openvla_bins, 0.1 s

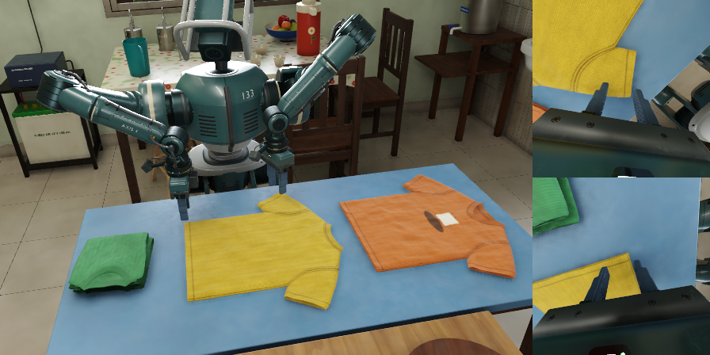R -221 89 1261, 3 85 52, -8 -52 85, 44. L 32 23 1352, 4 86 52, -54 -42 73, 44. Base. Camera 1578, -4 -85 -52

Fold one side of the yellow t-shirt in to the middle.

128 132 130 128 123 126 102 128 131 131 128 122 124 103 128 128 128
